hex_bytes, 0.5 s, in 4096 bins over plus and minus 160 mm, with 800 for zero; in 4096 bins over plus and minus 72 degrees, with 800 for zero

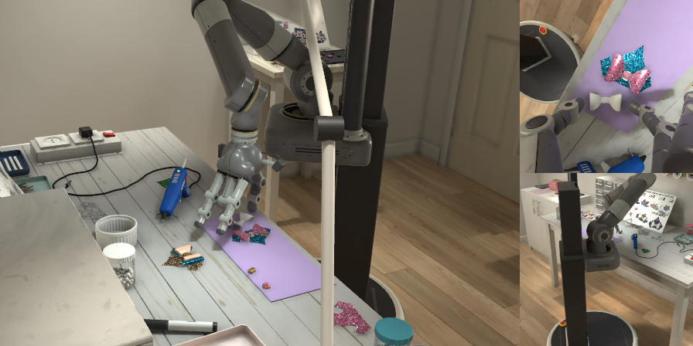R -16 694 1386, -1 100 -1, -53 -2 -85, 73, tips 0 -49 176, 30 125 157, 0 47 178, -30 122 159. Base. Camera 1478, 2 39 92, 100 -4 0

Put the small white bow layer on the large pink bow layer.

7FB7F88378038017F48D08008397FF8008008008007C87FF8007F7816800800800
